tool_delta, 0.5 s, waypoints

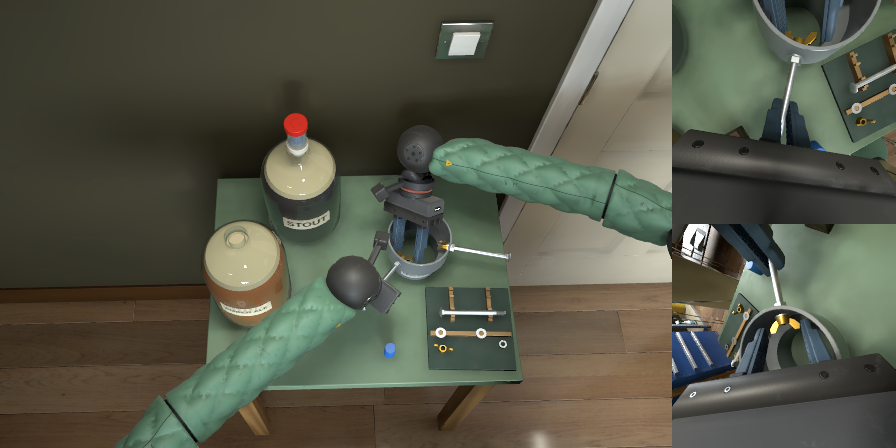R 141 1208 539, -8 74 -67, -69 44 57, 43. L 80 1210 465, 26 91 32, 78 0 -63, 8. Base. Camera 1297, 0 90 44, 100 0 0

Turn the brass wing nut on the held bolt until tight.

R502495492477479489500 L500500500501501500492 B500500500
